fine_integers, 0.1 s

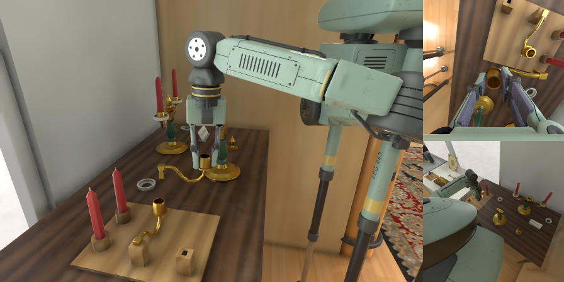R 578 182 176, 3 0 -100, 100 3 3, 28. Base. Camera 567 716 440, -1 -92 -38, -100 1 0
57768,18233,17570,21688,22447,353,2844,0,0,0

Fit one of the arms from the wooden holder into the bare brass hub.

57458,16596,18751,25189,18422,247,1554,-4,9,0
